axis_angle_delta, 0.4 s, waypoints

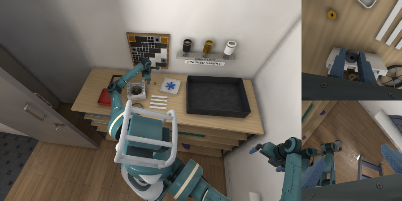R 362 -441 283, 0 0 -100, 0 -100 0, 110. L 477 425 111, -1 0 -100, -72 -69 1, 23. Base. Camera -67 -175 1055, 37 41 -84, 66 -75 -7

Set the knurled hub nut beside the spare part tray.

right position: 0.0 0.0 0.0
left position: 4.4 -2.7 -7.5; rotation: 0.01 -0.10 -0.99 4.5; gripper: 0.0
base: 0.0 0.0 0.0
